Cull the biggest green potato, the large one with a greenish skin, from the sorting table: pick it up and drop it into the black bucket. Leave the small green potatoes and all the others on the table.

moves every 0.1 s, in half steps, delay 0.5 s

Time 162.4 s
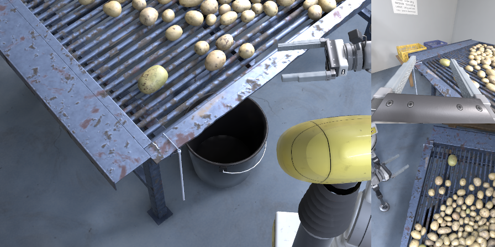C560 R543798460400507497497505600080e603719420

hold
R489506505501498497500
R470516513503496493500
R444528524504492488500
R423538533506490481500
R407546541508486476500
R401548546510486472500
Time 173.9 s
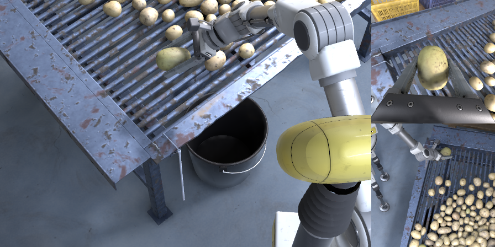C560 R480820476423564500495495600062e557716421

R611512456500516500500
R611524461498516501500
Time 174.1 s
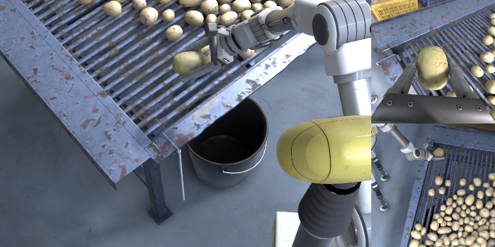C560 R490818471424565504501495600062e564710418

R608536463498516501500e546502500
R604550468498518501500
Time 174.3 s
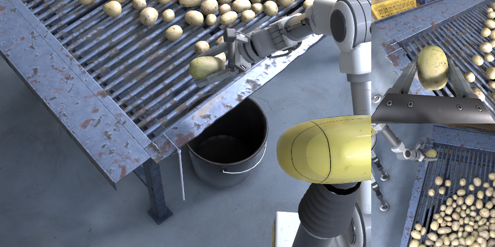C560 R501817466424565508507496600062e569706414

R597564475498518501500
R590578482497518499500
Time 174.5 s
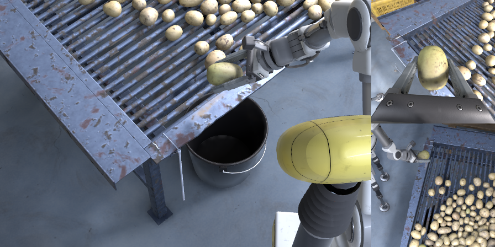C560 R511818462425565512513496599062e575703412

R579588492499518498500
R567600498499518498500
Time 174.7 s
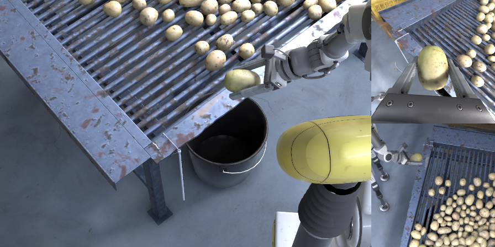C560 R522821458425565516518496598062e580703411

R558608507500518500500
R545612516500518500500
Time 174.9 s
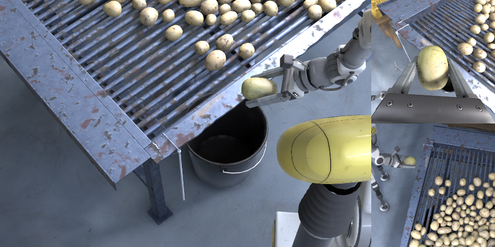C560 R532826455426564521524496597062e585706414

R535612522500518500500
R523614530500518500500
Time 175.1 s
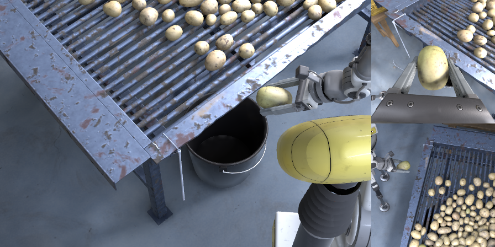C560 R540833453427564524530497596062e590711418

R516616535500520500500
R505614540501520502500
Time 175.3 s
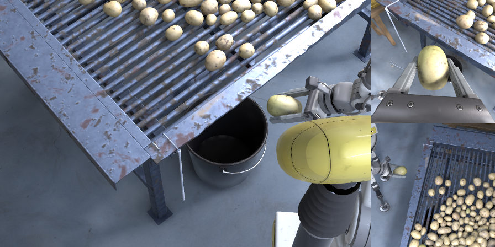C560 R546843453429565528535498594062e594720424

R499612544501520502500
R492610549500520500500
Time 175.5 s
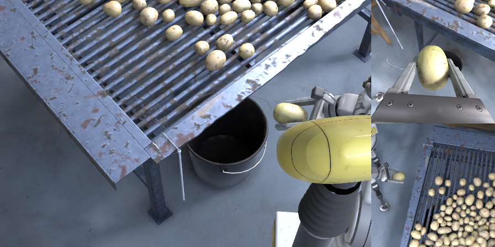C560 R550854455431564532540498591062e598731429

R486608553500520500500
R478604556500520500500
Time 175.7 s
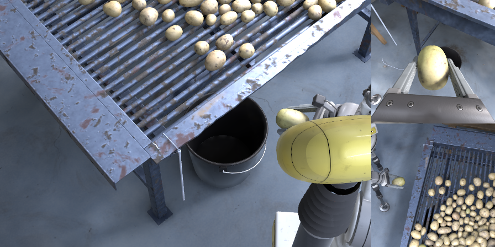C560 R552865458432564536546498589062e599742433

R471600561501520502500
R463594566501520502500
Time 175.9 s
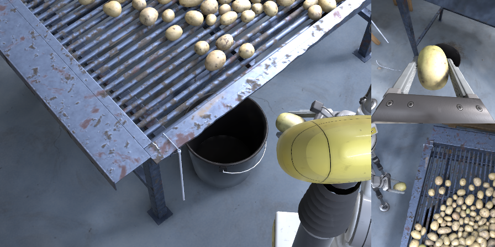C560 R553876462434563541551498586062e600754435

R458590570501520502500
R451582574501520502500
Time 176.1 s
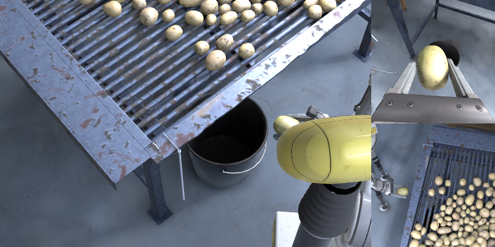C560 R552887467437563545557498582062e599764437

R445576576501520502500
R439564580501520502500
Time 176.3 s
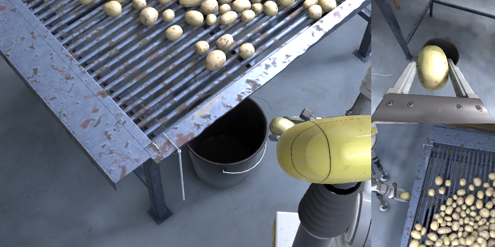C560 R550897472440563549562499579062e597775437

R435556583501520502500
R434540581501518502500
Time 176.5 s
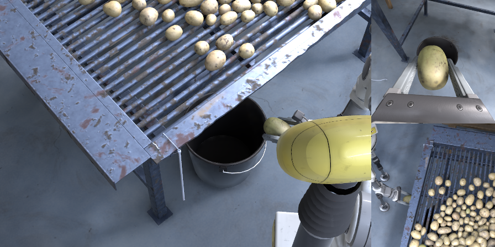C560 R546907478442562553567499574062e593785437

R434528574502518503500
R442512564502514503500
